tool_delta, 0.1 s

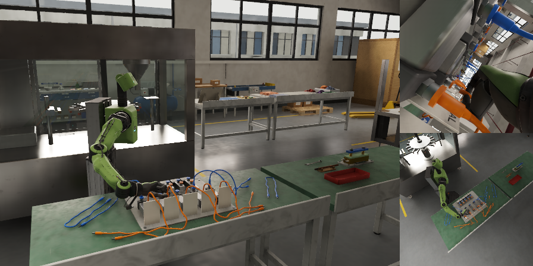R -139 666 1428, 95 12 -29, 28 7 96, 0, tips 18 36 105, 19 56 107, 6 46 63, -10 44 56. Base. Camera 1629, 0 24 97, 100 -1 0

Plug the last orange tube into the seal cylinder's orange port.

R505500501501501500499t500510495i503489493m500500500r500500500 B500500500
